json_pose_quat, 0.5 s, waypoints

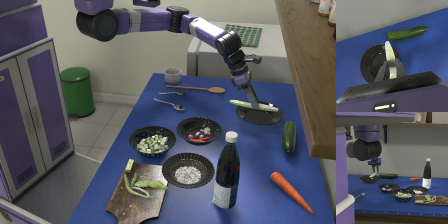R 877 207 104, 46 9 -88, 21 -98 1, 23. Camera 1119 -959 775, -40 75 -53, 88 47 -1
{"arm": {"position": [0.877, 0.207, 0.104], "rotation": [0.022, -0.964, -0.105, -0.244], "gripper": 0.023}}

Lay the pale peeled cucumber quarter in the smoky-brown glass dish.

{"arm": {"position": [0.896, 0.260, 0.055], "rotation": [0.023, -0.963, -0.106, -0.245], "gripper": 0.021}}
